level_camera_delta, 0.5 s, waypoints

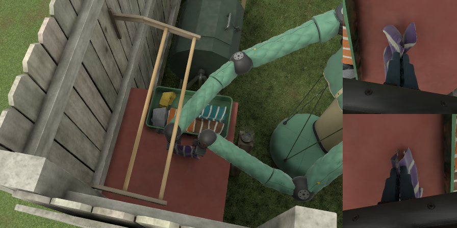R -125 1678 564, -6 100 -1, 20 2 98, 4. L 1 1672 537, -27 96 4, -20 -1 -98, 3. Base. Camera 1820, -7 91 41, 100 8 0

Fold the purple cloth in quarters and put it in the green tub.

R457511558492500501496 L461510558492499500498 B500500501
